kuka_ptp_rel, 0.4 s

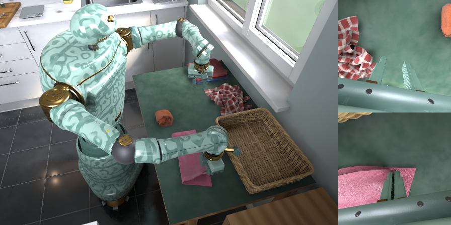R joints 102 20 -92 55 -123 103 -30, 669 -176 38, 1 0 -100, 56 -83 0, 3. L joints 108 42 -84 103 135 -120 21, 527 194 133, -1 1 -100, -99 -16 0, 36. Torso joints 194. Base. Camera 677 -641 840, -24 65 -72, 94 33 -2

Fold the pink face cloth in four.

R: PTP_REL {A1 -0.76, A2 3.59, A3 0.61, A4 2.24, A5 -0.53, A6 -0.60, A7 5.49}
R: GRIP(2.6)
